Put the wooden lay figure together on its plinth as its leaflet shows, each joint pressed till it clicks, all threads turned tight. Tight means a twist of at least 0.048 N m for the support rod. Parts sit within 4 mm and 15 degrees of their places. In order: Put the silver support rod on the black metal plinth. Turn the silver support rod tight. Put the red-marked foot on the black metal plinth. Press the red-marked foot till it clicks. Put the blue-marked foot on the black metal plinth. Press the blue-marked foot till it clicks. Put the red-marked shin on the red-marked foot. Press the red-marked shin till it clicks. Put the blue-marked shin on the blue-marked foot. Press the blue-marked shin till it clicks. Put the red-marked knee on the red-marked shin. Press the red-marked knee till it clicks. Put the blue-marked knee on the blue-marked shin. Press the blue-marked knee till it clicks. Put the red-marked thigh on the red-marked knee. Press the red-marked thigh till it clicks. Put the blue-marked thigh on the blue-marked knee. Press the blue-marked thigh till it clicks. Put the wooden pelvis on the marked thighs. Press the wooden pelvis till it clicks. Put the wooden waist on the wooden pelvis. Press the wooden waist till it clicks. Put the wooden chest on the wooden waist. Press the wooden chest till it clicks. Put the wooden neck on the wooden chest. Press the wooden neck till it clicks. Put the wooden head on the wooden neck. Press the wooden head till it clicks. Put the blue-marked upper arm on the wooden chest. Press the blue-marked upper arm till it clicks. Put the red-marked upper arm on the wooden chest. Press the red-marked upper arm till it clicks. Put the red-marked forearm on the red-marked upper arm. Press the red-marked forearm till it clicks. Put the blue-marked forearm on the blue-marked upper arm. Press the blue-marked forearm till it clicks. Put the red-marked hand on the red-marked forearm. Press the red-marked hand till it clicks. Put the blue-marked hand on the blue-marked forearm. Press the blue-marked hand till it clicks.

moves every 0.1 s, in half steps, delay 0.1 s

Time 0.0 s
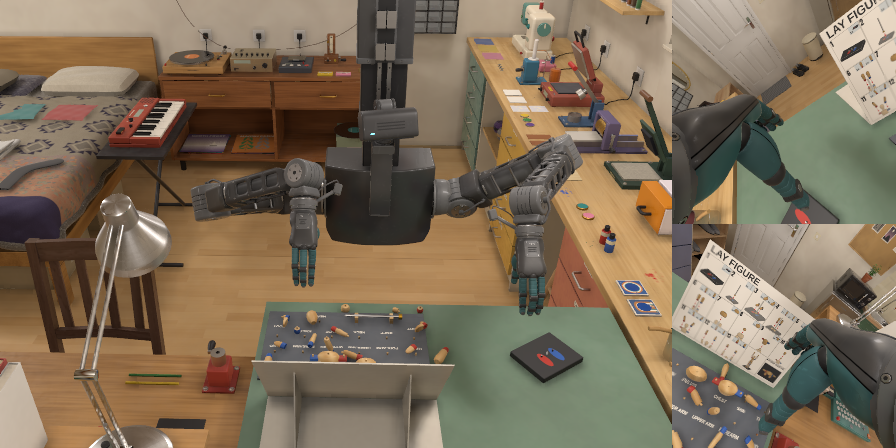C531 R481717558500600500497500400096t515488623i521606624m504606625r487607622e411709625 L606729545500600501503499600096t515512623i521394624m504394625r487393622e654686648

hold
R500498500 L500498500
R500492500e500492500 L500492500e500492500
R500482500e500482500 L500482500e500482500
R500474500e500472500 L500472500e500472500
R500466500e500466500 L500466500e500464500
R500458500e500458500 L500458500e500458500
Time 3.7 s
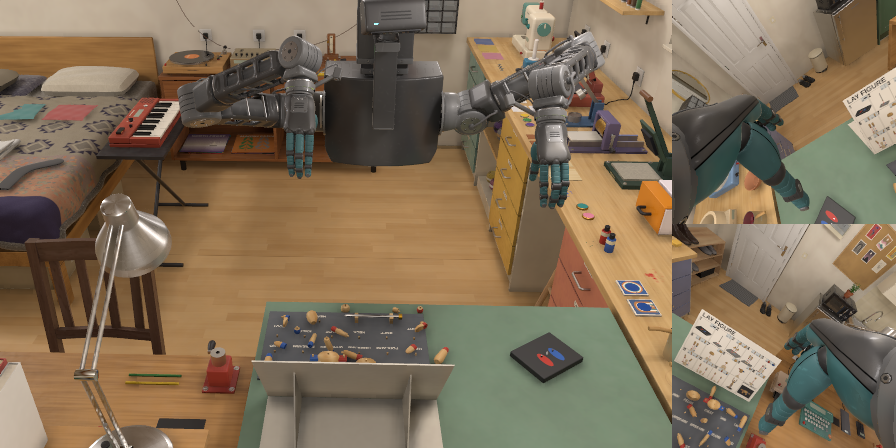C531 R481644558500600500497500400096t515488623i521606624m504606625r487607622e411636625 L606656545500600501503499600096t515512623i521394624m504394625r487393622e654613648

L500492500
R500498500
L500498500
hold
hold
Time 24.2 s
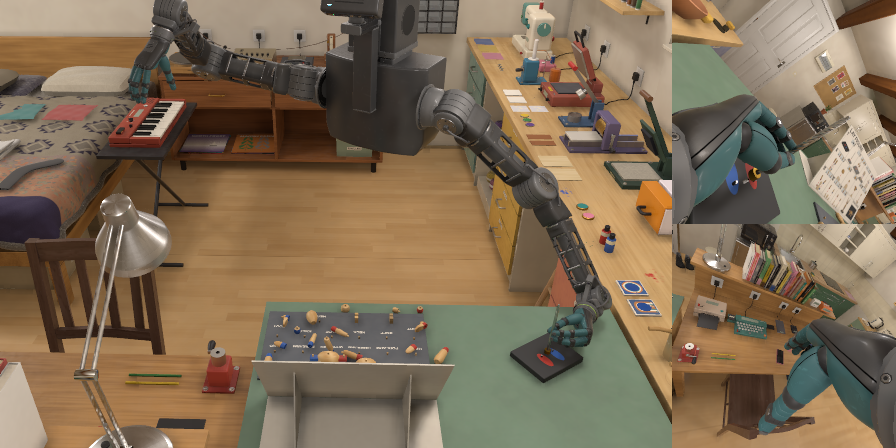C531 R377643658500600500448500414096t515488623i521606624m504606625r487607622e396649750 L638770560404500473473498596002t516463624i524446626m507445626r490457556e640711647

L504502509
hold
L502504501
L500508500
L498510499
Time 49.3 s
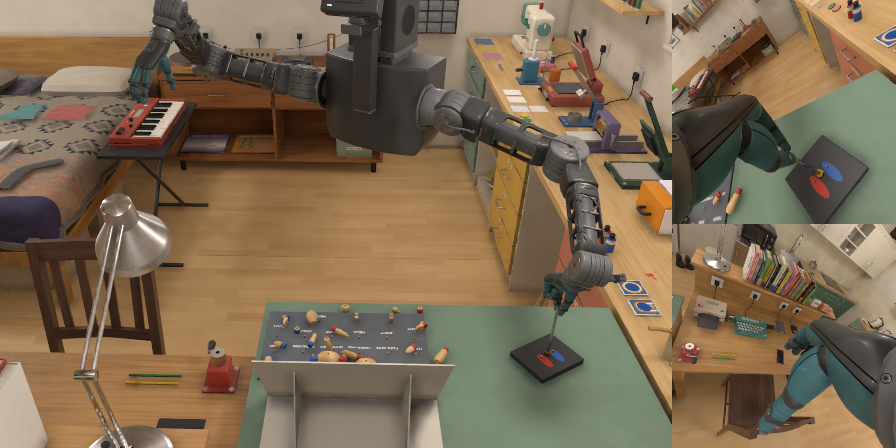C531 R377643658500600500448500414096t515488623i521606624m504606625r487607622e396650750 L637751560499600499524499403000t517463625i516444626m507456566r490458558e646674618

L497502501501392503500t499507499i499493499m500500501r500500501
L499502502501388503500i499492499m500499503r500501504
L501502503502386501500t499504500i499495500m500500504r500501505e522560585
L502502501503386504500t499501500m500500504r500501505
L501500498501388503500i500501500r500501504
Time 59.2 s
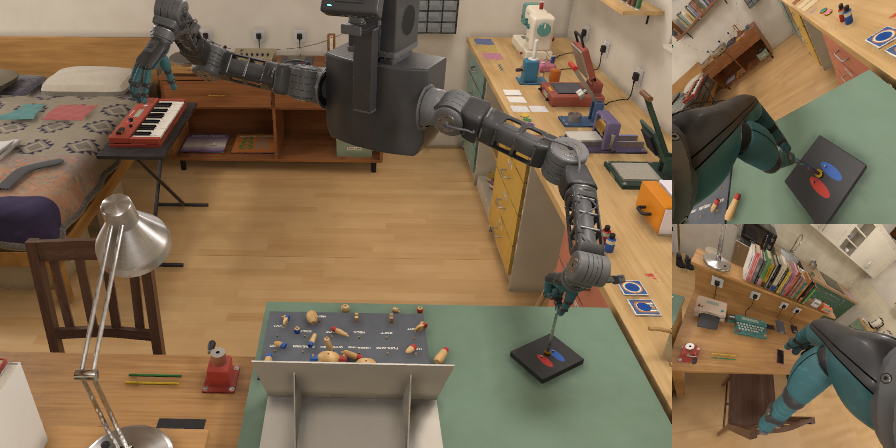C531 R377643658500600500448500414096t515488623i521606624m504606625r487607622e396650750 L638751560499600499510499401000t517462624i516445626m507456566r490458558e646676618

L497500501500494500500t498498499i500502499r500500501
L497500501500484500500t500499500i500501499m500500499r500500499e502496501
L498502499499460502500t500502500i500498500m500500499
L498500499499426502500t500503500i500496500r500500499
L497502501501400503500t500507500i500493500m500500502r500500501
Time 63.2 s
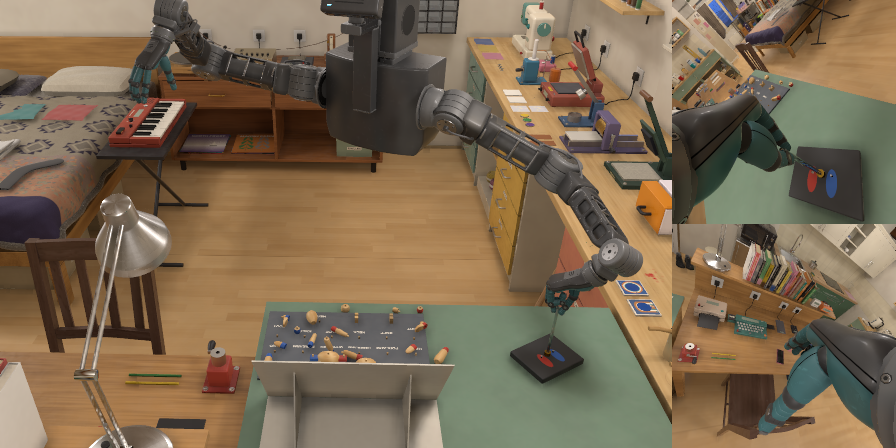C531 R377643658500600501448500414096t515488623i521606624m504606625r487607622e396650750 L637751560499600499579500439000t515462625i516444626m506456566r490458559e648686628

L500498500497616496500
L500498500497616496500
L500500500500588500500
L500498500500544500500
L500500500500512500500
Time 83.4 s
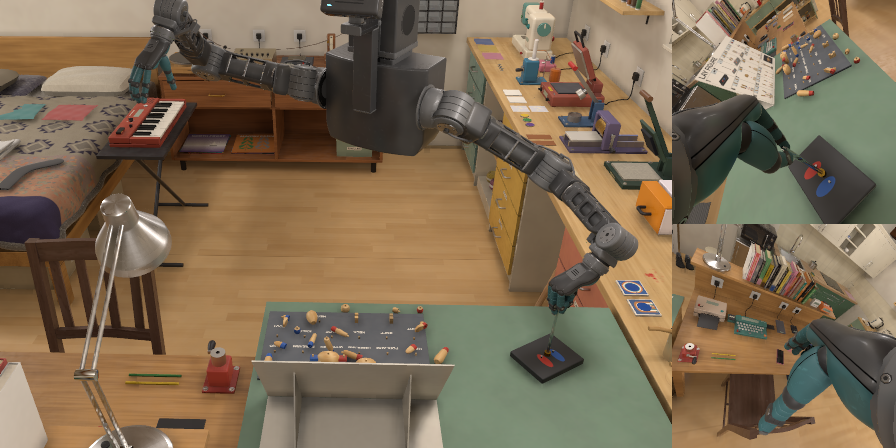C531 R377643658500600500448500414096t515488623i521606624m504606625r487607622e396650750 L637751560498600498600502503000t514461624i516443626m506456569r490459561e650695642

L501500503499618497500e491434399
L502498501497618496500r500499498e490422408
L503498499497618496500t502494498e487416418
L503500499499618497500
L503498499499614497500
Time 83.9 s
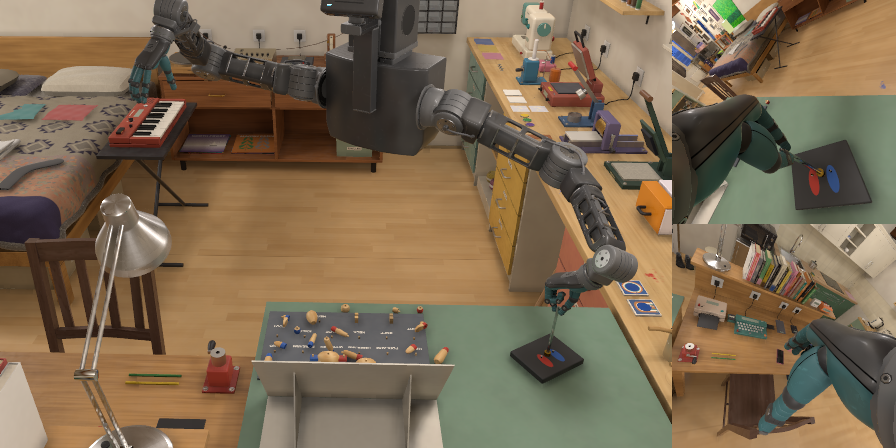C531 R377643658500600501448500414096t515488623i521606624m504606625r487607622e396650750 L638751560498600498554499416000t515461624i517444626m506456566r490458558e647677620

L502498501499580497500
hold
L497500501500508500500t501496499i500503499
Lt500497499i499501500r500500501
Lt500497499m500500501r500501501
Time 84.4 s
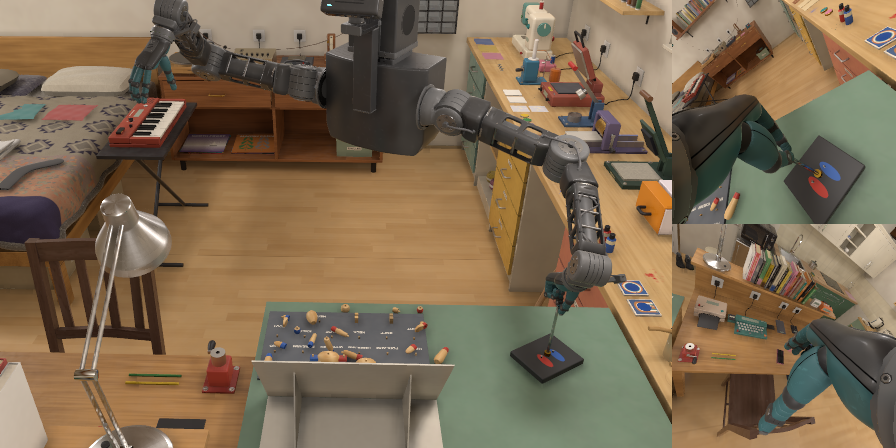C531 R377643658500600500448500414096t515488623i521606624m504606625r487607622e396650750 L638751560499600499510499401000t516460624i517447625m506456566r490458558e646674618

L498502499500494500500t500498500i500501500
L498502499500484500500t500499500m500499500r500500499
L497502501499464502500t500502500i501499500m500500499
L497502501501430503500t500504500i500497500
L497502501501402503500t499507500i499493500m500501501r500500501
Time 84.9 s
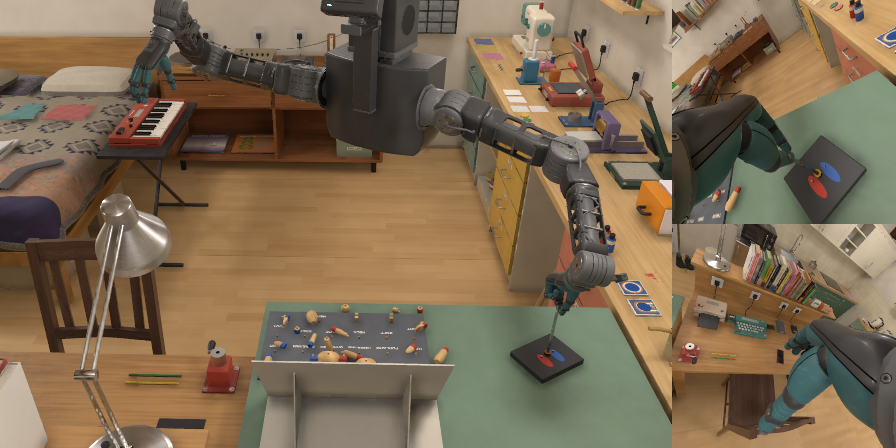C531 R377643658500600500448500414096t515488623i521606624m504606625r487607622e396650750 L638751560499600498527499404000t516461624i517446625m506456566r490458558e647676619

L497502501501388503500t499507500i498491500m500500502r500501504
L500502500501386503500i498492499m500500502r500501505e523550571
L502502501503386504500i499495500m500500502r500501505
L502500501504386502500i500499500m500500502r500501504
L502500501502386501500i500501501m500500502r500501503e512554604
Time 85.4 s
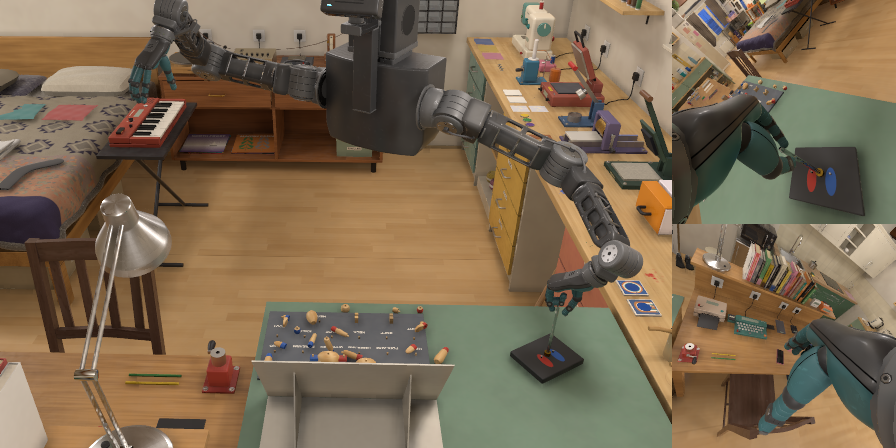C531 R377643658500600500448500414096t515488623i521606624m504606625r487607622e396650750 L638751560498600499595501468007t515468624i515436625m507456568r490459563e651689637

L502500501501388503500m500500502
L502500501501388503500m500500502
L500502500501386503500m500500502r500500501e495534606
L498502499502386501500m500500502e481542599
L497500501501390503500m500500502e459566585
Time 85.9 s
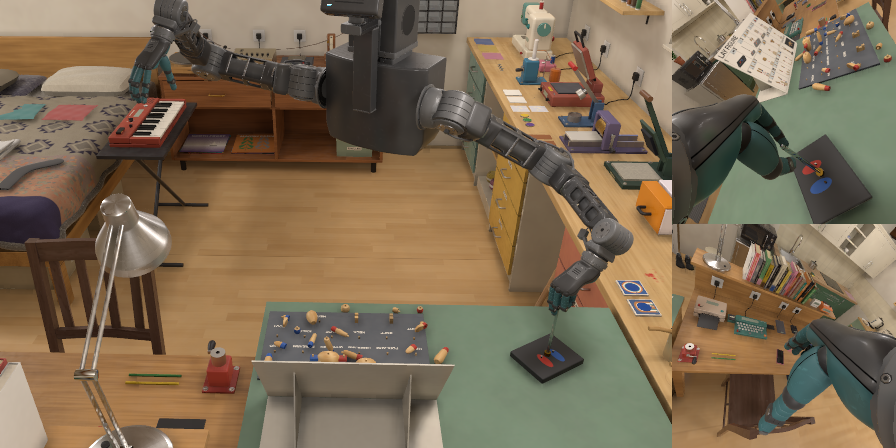C531 R377643658500600500448500414096t515488623i521606624m504606625r487607622e396649750 L638751560499600499578501562007t515469624i515437626m507456571r490460566e651699663

L496502500499394502500m500500502e452568567
L498500499499404502500m499500502
L499498497500440500500
L498500499500476500500
hold
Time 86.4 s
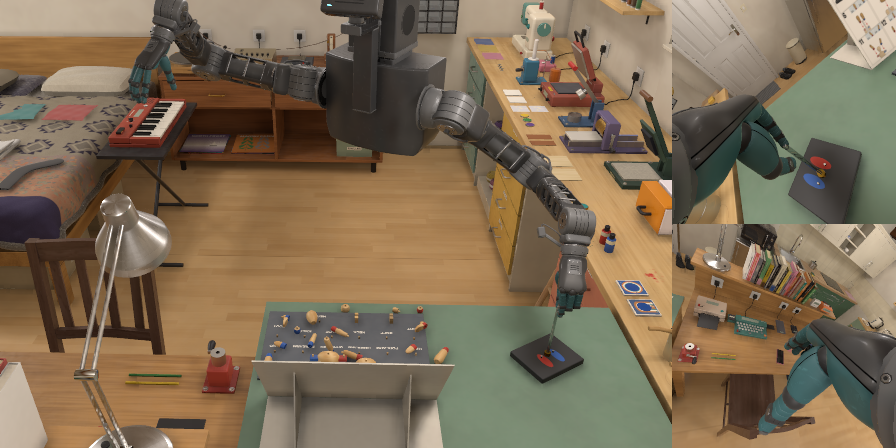C531 R377643658500600500448500414096t515488623i521606624m504606625r487607622e396650750 L638751560499600498516502599007t515469624i515437626m506457574r490460566e643709674

hold
Li500502500
Lt499497501i500506500
hold
Lt500496500i501506500
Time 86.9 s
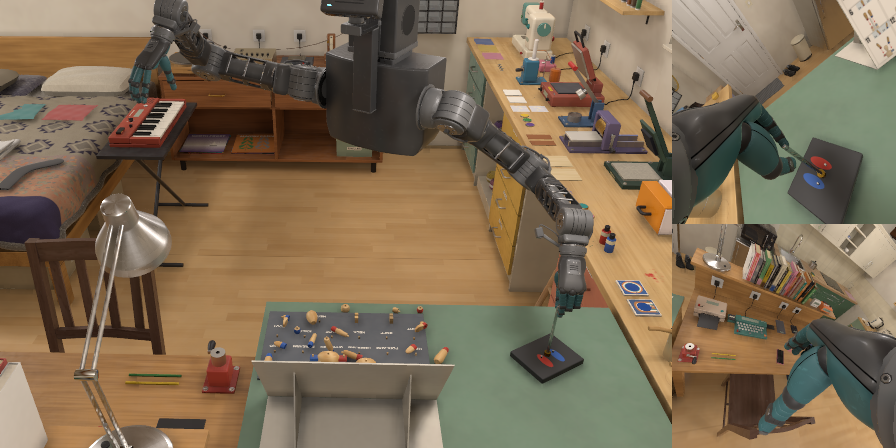C531 R377643658500600500448500414096t515488623i521606624m504606625r487607622e396650750 L638751560499600498516502599004t515468624i516440626m506457574r490460566e643709674

Lt500494500i501506500
Lt500494500i500501500
hold
L499502502500526500500t500495500i500500499
L499502502500566500500t500497498i501508498r500500499
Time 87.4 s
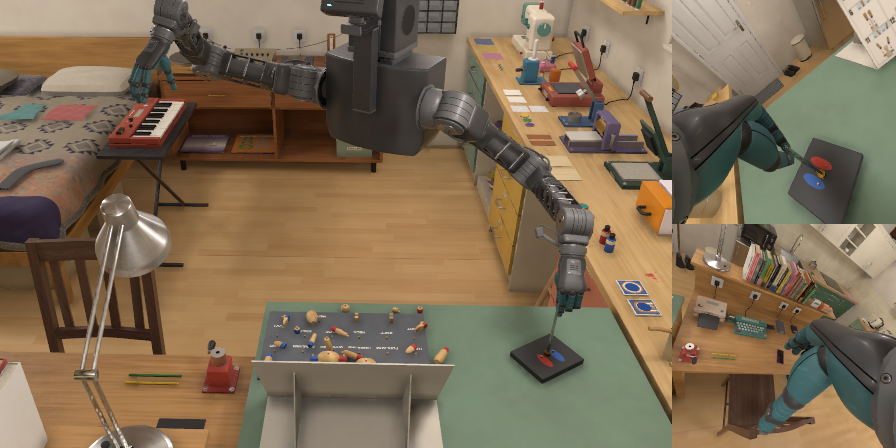C531 R377643658500600500448500414096t515488623i521606624m504606625r487607622e396650750 L638751560499600498517502599000t515461625i516443626m506457574r490460566e644709673

L500500500499598497500t501497498i502510497m501500497r500500497e528468449
L500498500498612499500
L497500501498618499500i502509498m500500497r500500497
L498500504500618500500m500500497r500499498
L498500504501618498500i501510497m500500497r500499498
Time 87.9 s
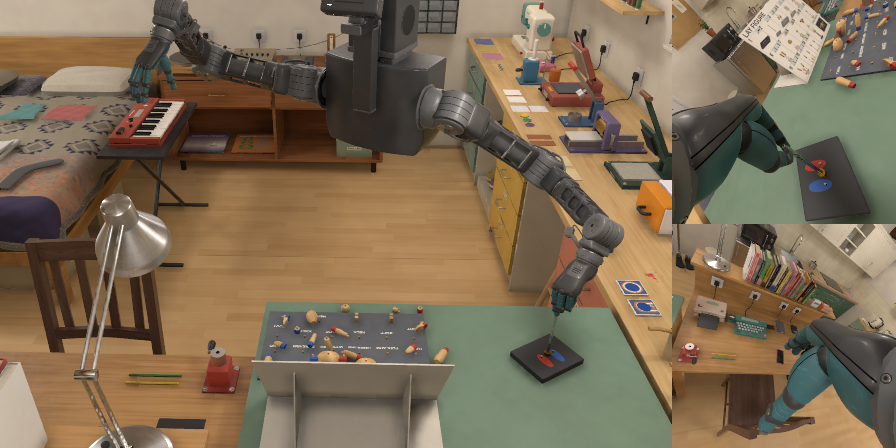C531 R377643658500600500448500414096t515488623i521606624m504606625r487607622e396649750 L638751559499600498587502550000t515460624i516442627m506456571r490460563e649700655

L500500504501618498500t501497499i501511496m500500497r500499498
L502500505499618497500t502496499m500500497r500499498
L502500505500618496500i502511497r500499498e493436399
L504500505500618496500t502495499m500499498r500499498
L505498503500620496500e488416414
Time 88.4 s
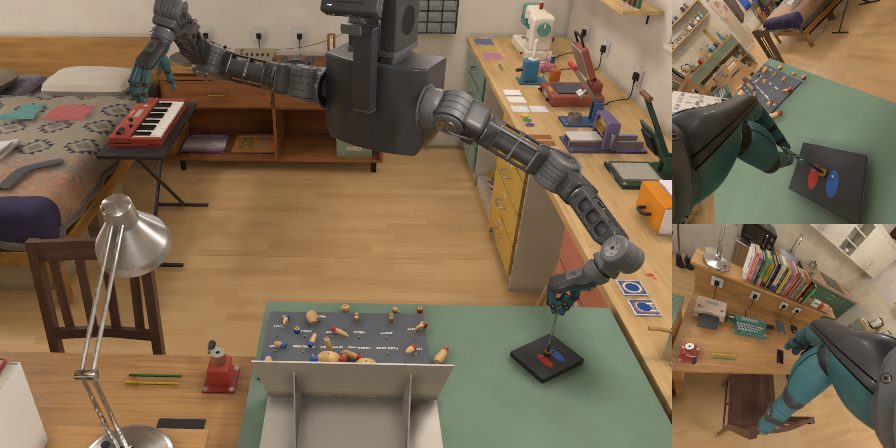C531 R377642658500600500448500414096t515488623i521606624m504606625r487607622e396649750 L637751559498600497588501452000t514461624i516443627m506456567r490458560e649686629

L505500503500618496500
L507500504499618493500
L507500504500596496500
L506498501500554496500
L504500500501518498500
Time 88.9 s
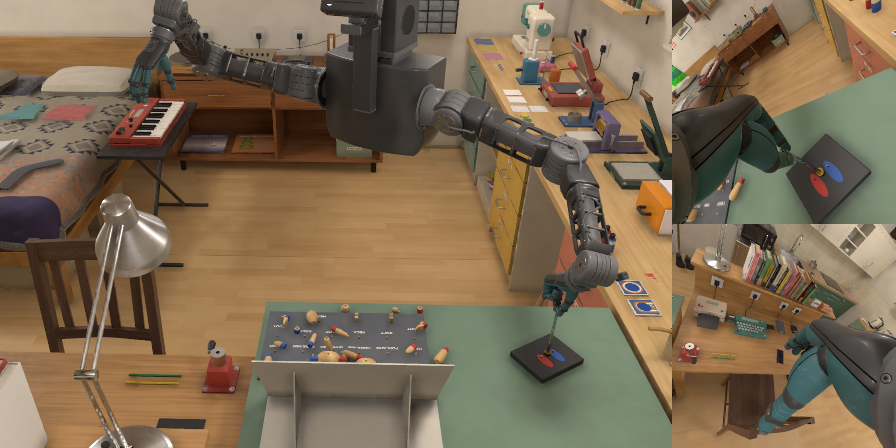C531 R377643658500600500448500414096t515488623i521606624m504606625r487607622e396649750 L638751560498600499514499401000t514462625i516445626m506455566r490458559e646675618

Li501507498
Lt500495499i500503499
Li500503499m500501501r500501501
L498500499500490500500t499499499i500500499m500501502r500501502
L498500499500476500500t499505500i499494500m500501505r500501505e502496501
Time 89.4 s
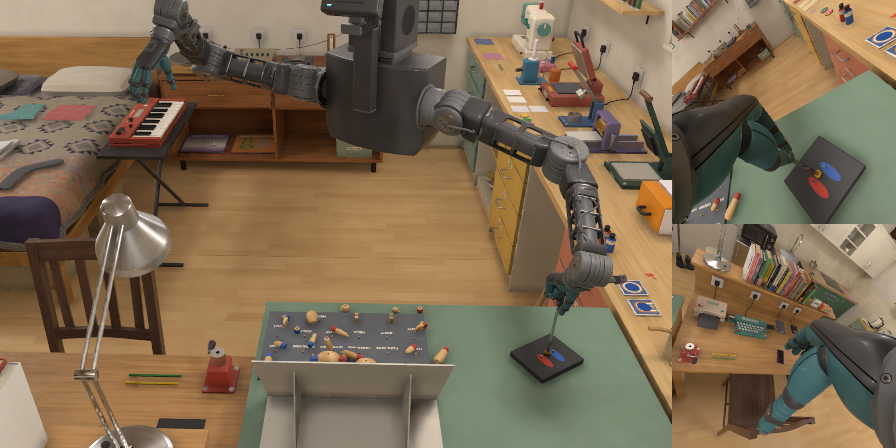C531 R377643658500600500448500414096t515488623i521606624m504606625r487607622e396649750 L638751560498600499511499401000t516460624i517448626m506456566r490458559e646675618

L497502501500444500500t499509500i499490500m500500506r500501506
L497500501500412500500t499509500i498489500m500500506r500501505
L499502502501390503500i499491500
L500502500501386503500i499496500
L502502501503386504500i500499500
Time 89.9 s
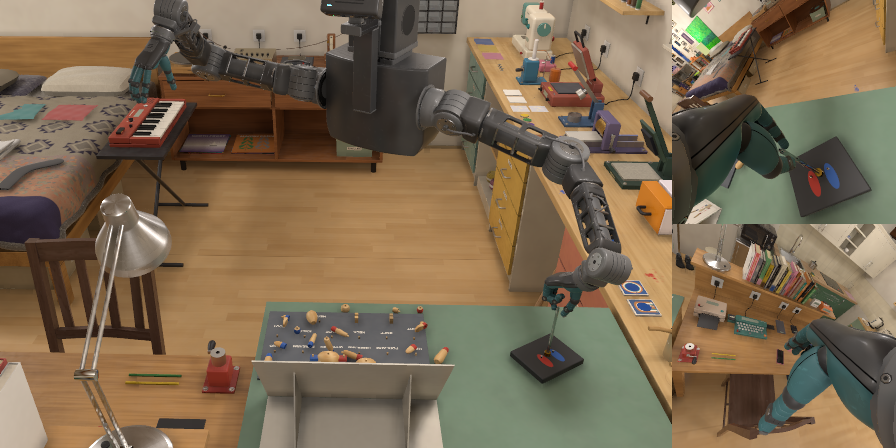C531 R377643658500600500448500414096t515488623i521606624m504606625r487607622e396650750 L638751560499600498570500428007t515469624i515436625m506456574r490460566e649681626

L502500501501388503500i500501500e519558587
L502500501502388501500
L500500500502388501500
L500500500501386503500e503544608
L502502501501386503500
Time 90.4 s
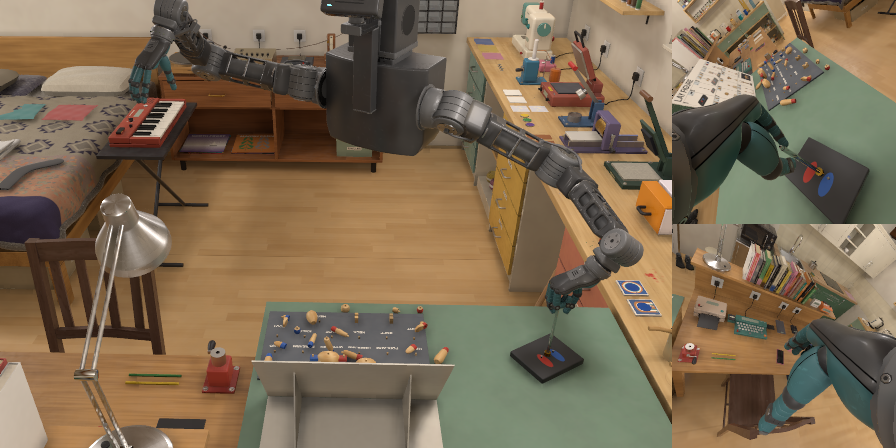C531 R377643658500600500448500414096t515488623i521606624m504606625r487607622e396650750 L638751560499600499598501519008t515470624i515437625m506456574r490460566e652695651

L500500500501386503500e488538603
L497500501501388503500e467560591
L497500501499392502500e453568575
L496500498499396502500
L496500498499424502500
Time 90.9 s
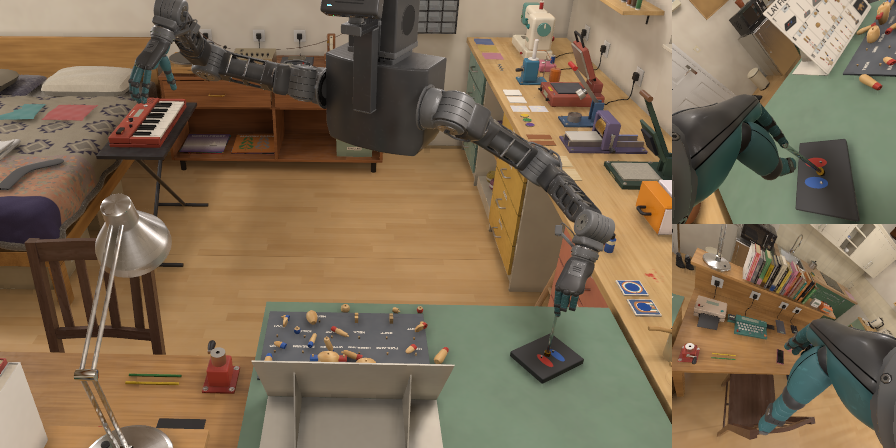C531 R377642658500600500448500414096t515488623i521606624m504606625r487607622e396649750 L639751560499600499540502592008t515470624i515437625m506456574r490460566e645707672

L496500498500464500500
hold
hold
hold
L500500500t500496500i500504500
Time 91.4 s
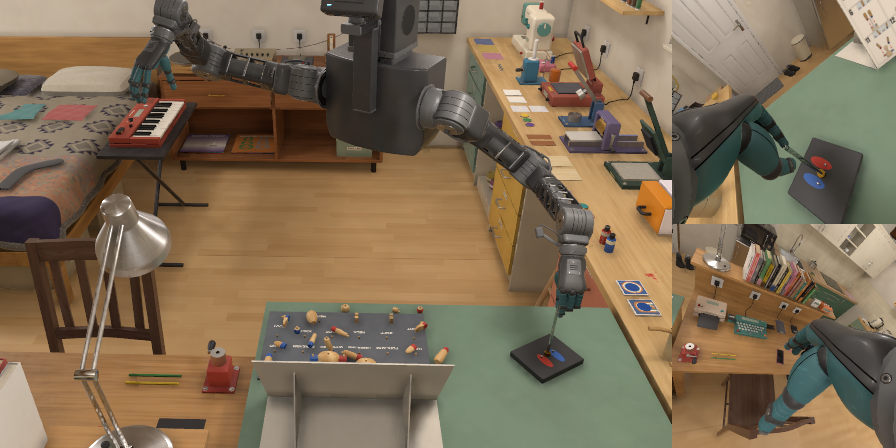C531 R377643658500600500448500414096t515488623i521606624m504606625r487607622e396649750 L638751560499600498516502599008t515470624i515437625m506456574r490460566e643709674

hold
Li500505500
Lt500497500i501505500
Lt500497500i501505500
Li501505500
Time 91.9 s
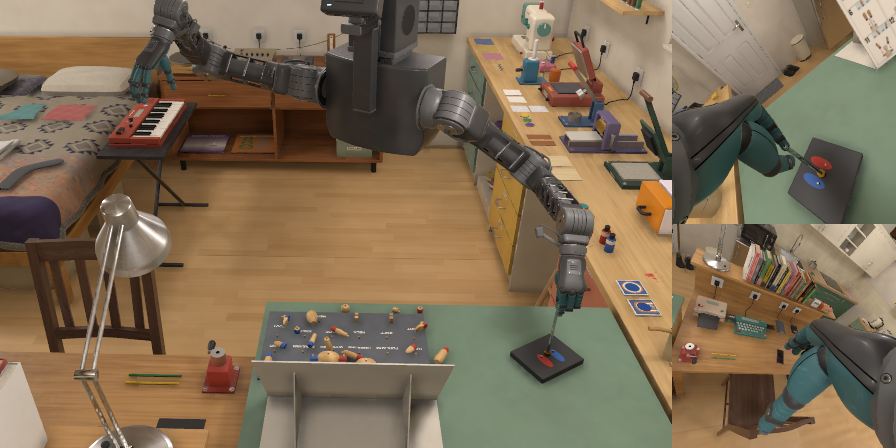C531 R377643658500600500448500414096t515488623i521606624m504606625r487607622e396649750 L638751560499600499516502599000t515465624i516443626m506456574r490460566e643709674

Lt500497501i500500499
Lt500497500i500499499
Lt500496500
Lt500495500
L500500500t500497499i500504499
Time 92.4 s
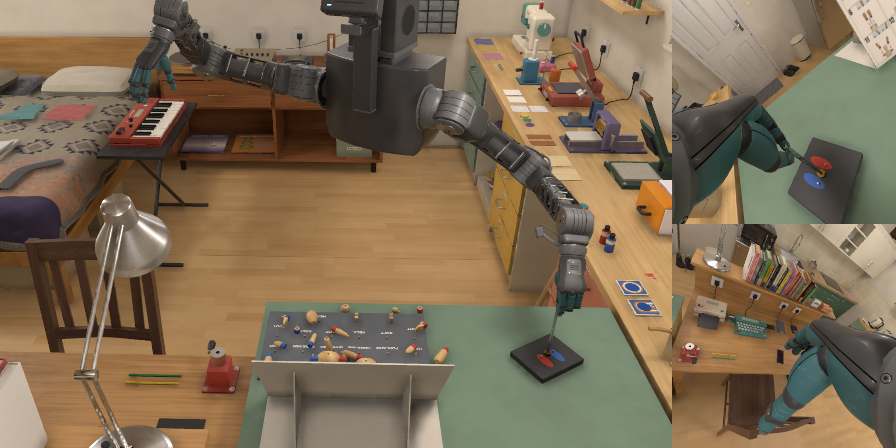C531 R377643658500600500448500414096t515488623i521606624m504606625r487607622e396649750 L638751560499600499516502599000t515460625i516442625m506456574r490460566e643709674

Lt500497499m500500497r500500498
L500500500500512500500t500497498i500506499r500500497
L500502500500548500500i501505499m500500497
L500500500500582500500t501496499m500500497r500500497e524474460
L500500500498604499500m500500497r500499498
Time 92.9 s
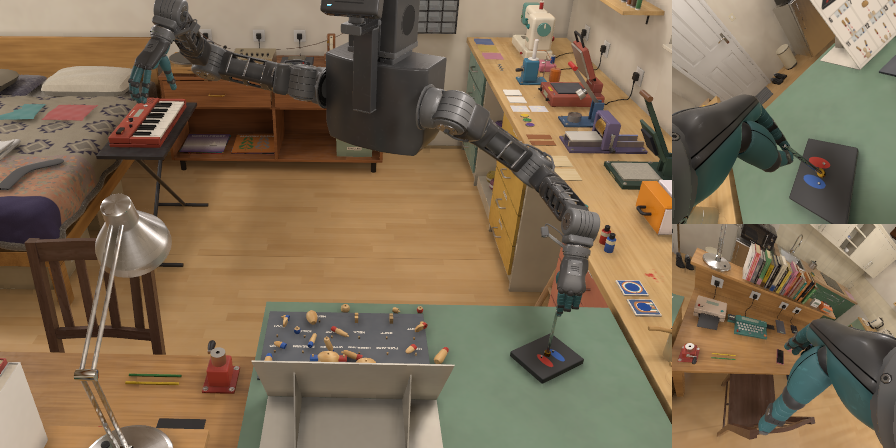C531 R377643658500600500448500414096t515488623i521606624m504606625r487607622e396649750 L638751560499600499544501590000t515459624i516443626m506456571r490460563e646705670

L497500501498614499500t501498500
L496500503498618499500r500499499
L498500504499618497500t500498499i501507498m500500499r500500499
L497502505499618497500t501497499m500500498r500500498
L500502504501618498500t501496498i501508497
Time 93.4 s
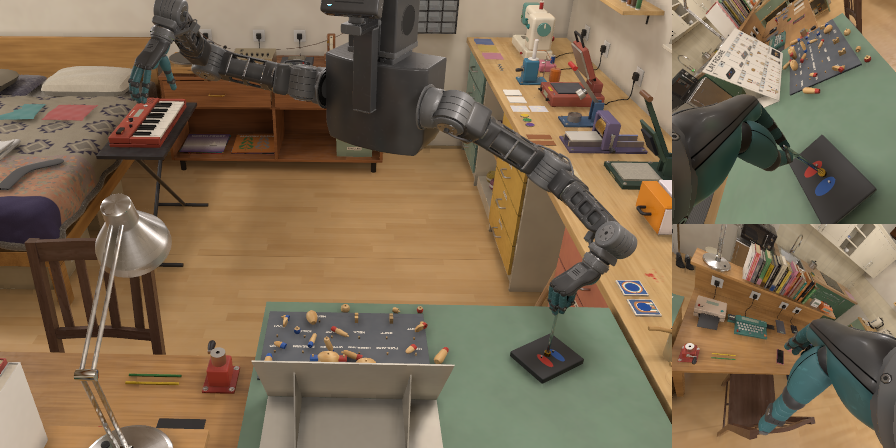C531 R377643658500600500448500414096t515488623i521606624m504606625r487607622e396649750 L638751559499600497599502511000t514459624i516442626m507456568r490459560e650697647

L502502505501618498500t502496499m500500498r500499498e496438393
L503500504500618496500
L504500502500618496500t503494499e487424411
L504500502500618496500m500500499e485418419
L504498502498618495500
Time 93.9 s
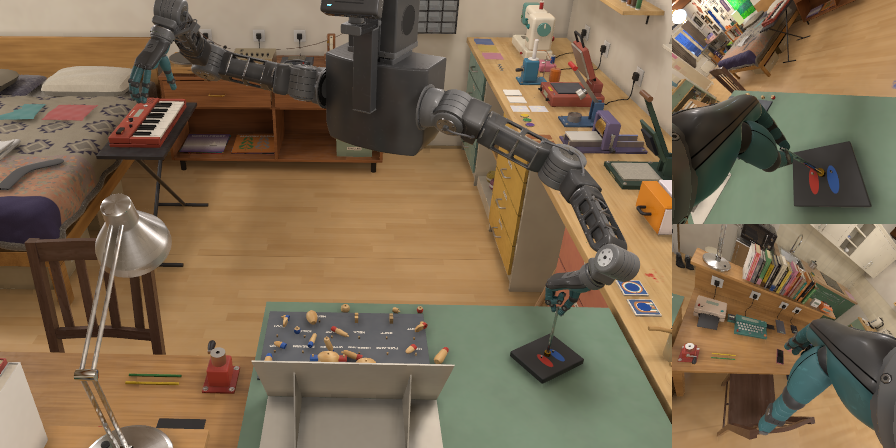C531 R377643658500600500448500414096t515488623i521606624m504606625r487607622e396649750 L638751560498600498561500421000t514460624i516442625m507456566r490458558e648680623

L504500502497612496500
L500500500500576500500
hold
L497500501500506500500t499494498i500502500
L497500501
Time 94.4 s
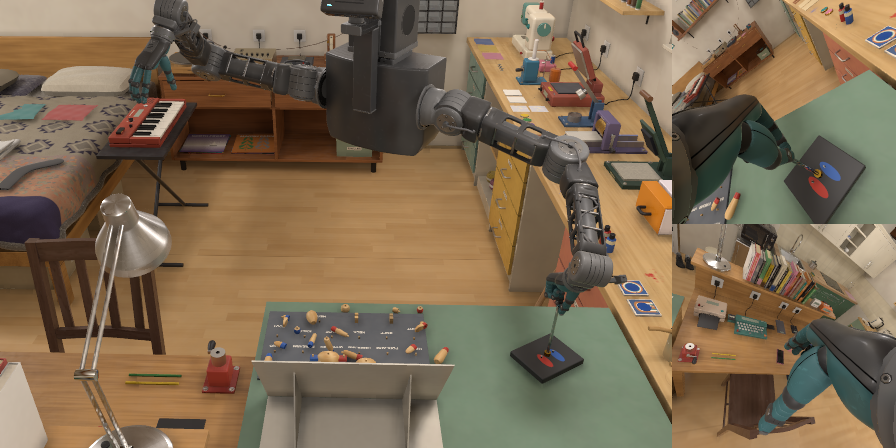C531 R377643658500600500448500414096t515488623i521606624m504606625r487607622e396650750 L638751560498600499511499401000t517458624i517447624m507456565r490458558e646674618

hold
L498500499500500500500i500503500
Li500503499
Lt499494498
Li501504499
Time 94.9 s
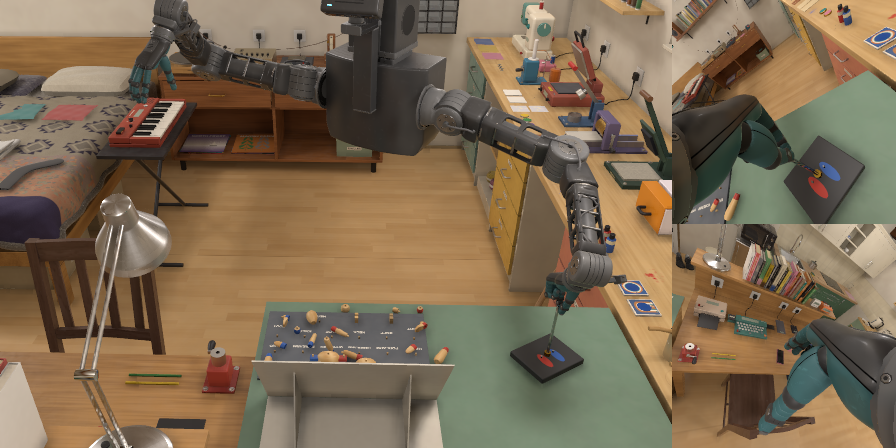C531 R377643658500600500448500414096t515488623i521606624m504606625r487607622e396650750 L638751560499600499511499401000t517458624i516447625m507456565r490458558e646674618

L497500501500494500500t499496499i500502500
L497500501500484500500t499501500i500499500m500500502r500501502
L497502501499460502500t499504500i499497500
L498502499499426502500t499506500i499495500m500500502
L498502499501400503500t499510500i499490500m500500502r500500502
L498502499503388504500t499509500i499489500m500501503r500501503e519542553
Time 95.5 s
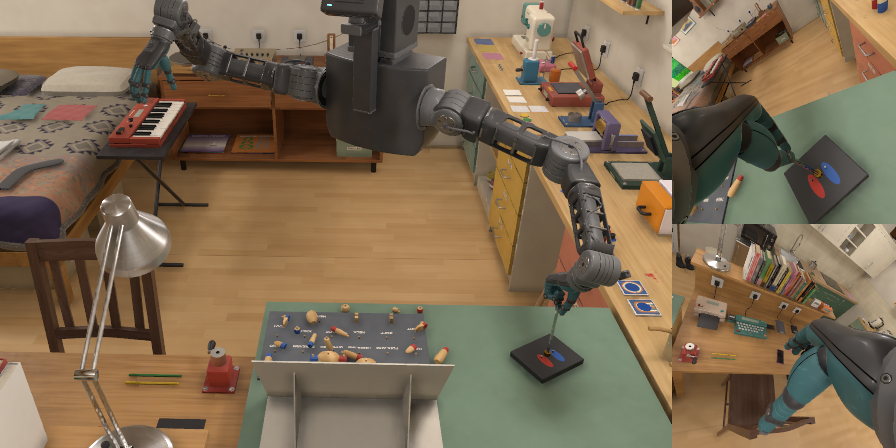C531 R377643658500600500448500414096t515488623i521606624m504606625r487607622e396650750 L638751560499600498545499411000t516462624i516444625m507456568r490459560e647678621

L499502502503386504500t499506500i499490500m500501504r500501504
L502500501502386501500i499497501m500501504r500501504
L502500501502386501500i500502500e517556598
L502500501501388503500m500500502
L502500501501388503500
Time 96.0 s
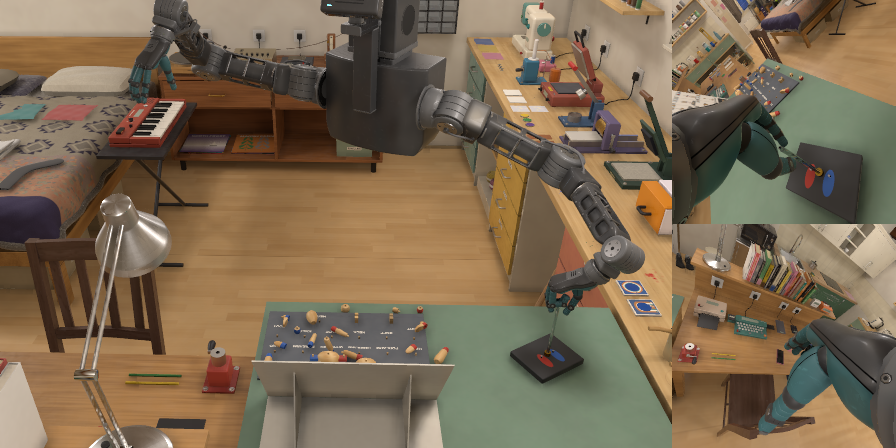C531 R377643658500600500448500414096t515488623i521606624m504606625r487607622e396650750 L638751560499600499599501490008t515470624i515435625m507457573r490460565e652691643

L500502500501386503500i500501500m499499502e500540609
L500500500501386503500
L500500500501388503500e479544598
L497502501501390503500e455570583
L496502500502392501500t500499500e451568565
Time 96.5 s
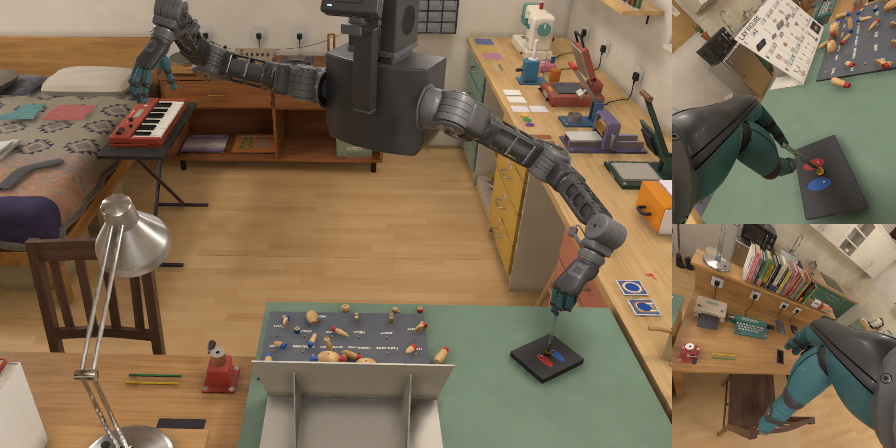C531 R377643658500600500448500414096t515488623i521606624m504606625r487607622e396649750 L639751560499600499564502577008t515470624i515437625m506456574r490460566e648703668

L498500499500406500500
L499498497498444499500
hold
hold
hold
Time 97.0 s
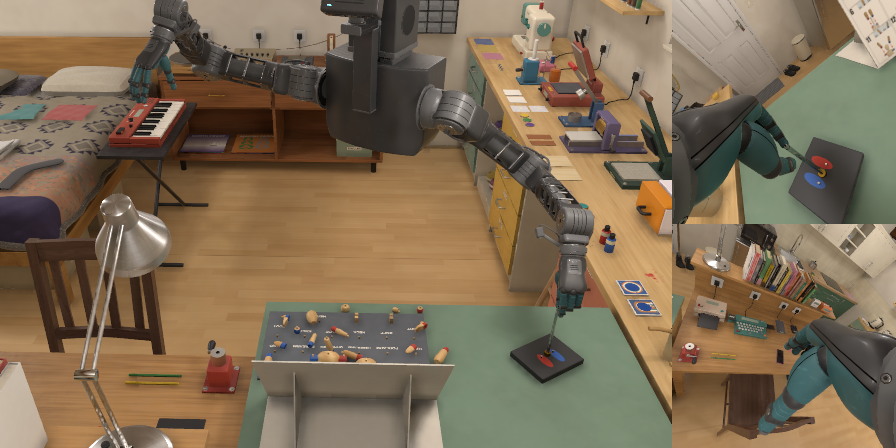C531 R377643658500600500448500414096t515488623i521606624m504606625r487607622e396650750 L638751560499600498516502599007t515469624i515437625m506456574r490460566e643709674

Lt500495500i500504500
hold
Lt500495500i500504500
Lt500495500i501505500
Lt500496500
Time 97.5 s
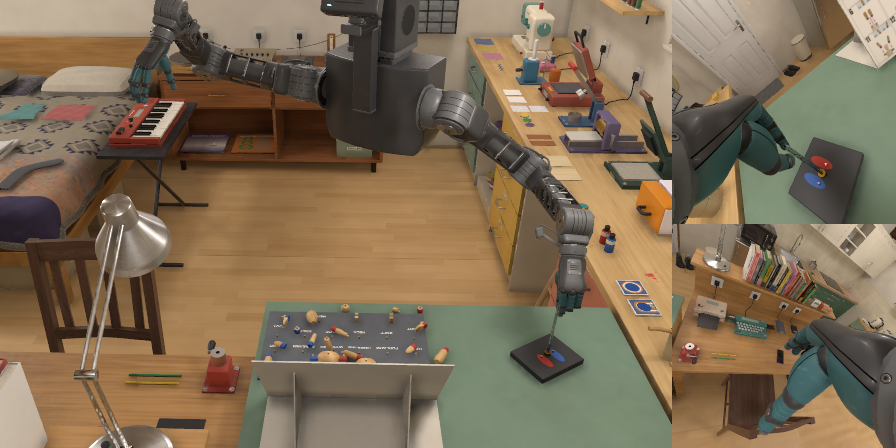C531 R377643658500600500448500414096t515488623i521606624m504606625r487607622e396650750 L638751560499600498516502599000t515464624i516441625m506456575r490460566e643709674

Lt500496500i501505500
Lt500495500i499500500
Lt500499499i500502499
Lt500497498i500505498m500500498r500500499
Lm501500497r500500497
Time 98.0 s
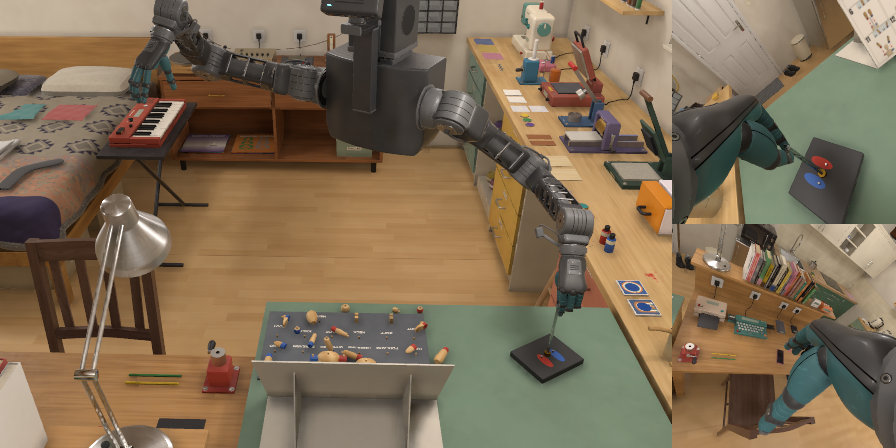C531 R377643658500600500448500414096t515488623i521606624m504606625r487607622e396650750 L638751560499600498516502599000t515460624i516444625m506456574r490460565e643709674

L500500500500512500500t501496499i501506499
L499500502500548500500m500500497r500500497
L499500502500582500500m500500497r500499498
L499502502500604500500m500500497
L497502501500614500500t500499500
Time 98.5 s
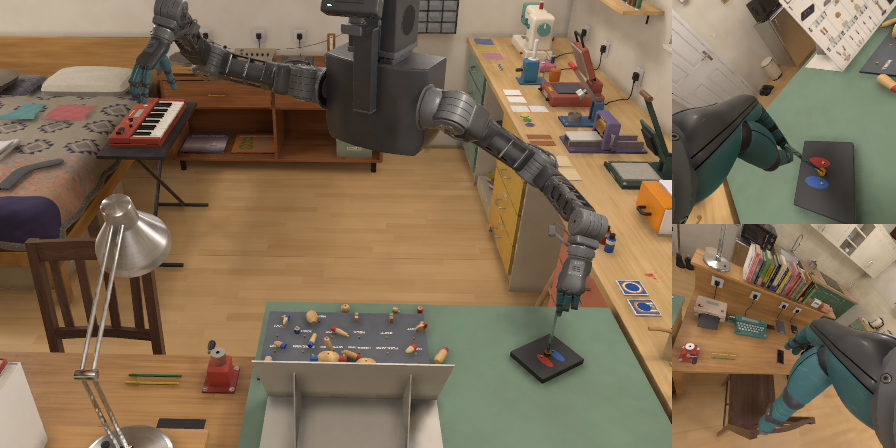C531 R377643658500600500448500414096t515488623i521606624m504606625r487607622e396650750 L639751560499600498560502580000t515458624i516443626m506456569r490459561e648704667

L496502503500618500500r500499499
L497502505500620500500t500498499i501508497m500500499
L499502506499620497500m500500498r500500499
L499502506499618497500t501497499i502509497r500500498
L501502507502618496500m500500498
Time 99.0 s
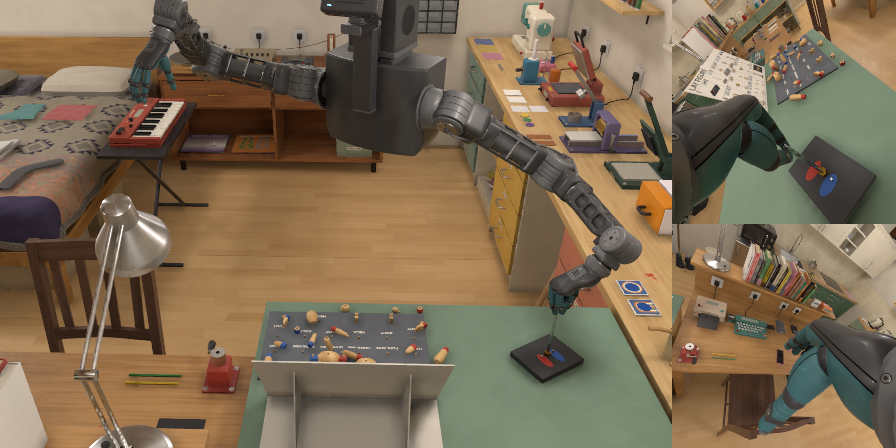C531 R377643658500600500448500414096t515488623i521606624m504606625r487607622e396650750 L638751559498600497600501491000t514458623i516442626m507456567r490459560e650694641

L502500508502618496500e490434401
L505500507500618496500e489422410
L506500506500618496500t503496499m500500499e486416420
L507500504501618494500t504495499
L507500504500614496500
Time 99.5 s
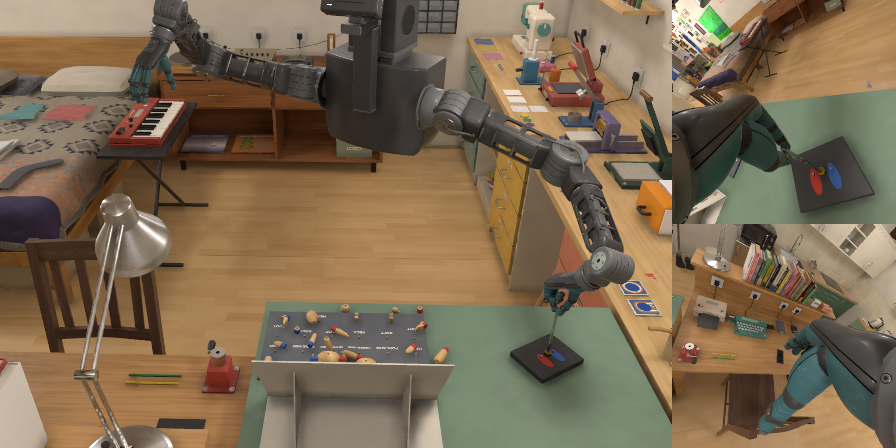C531 R377643658500600500448500414096t515488623i521606624m504606625r487607622e396649750 L637751560498600498544499410000t512460624i516442626m507456566r490458559e647677620

L505500503500578496500
L504500502501534498500t504493498
Lt501493498i500503499
Lt499496499
Lm500500501
